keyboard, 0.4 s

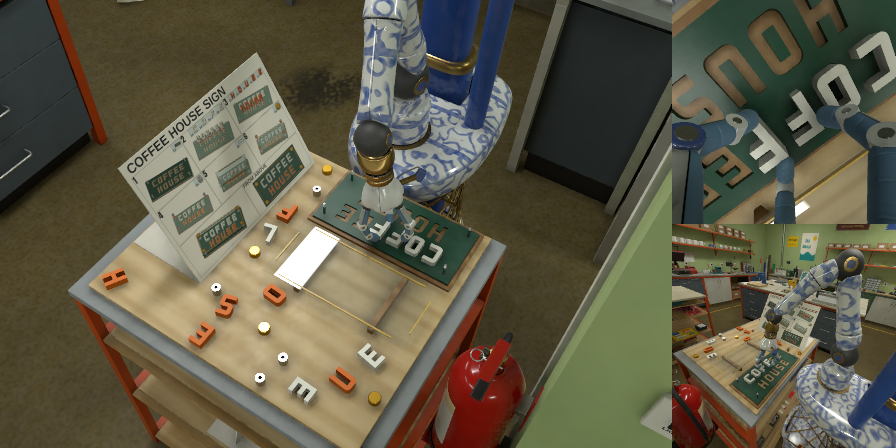R 126 1164 903, 18 97 -13, -14 -10 -98, 56, tips 0 -34 146, 35 21 146, -28 18 147. Base. Camera 1209, 1 79 62, 100 -1 0

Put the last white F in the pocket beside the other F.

> r1 z6 thumb 0 -4 0 index 2 1 0 middle -4 2 0
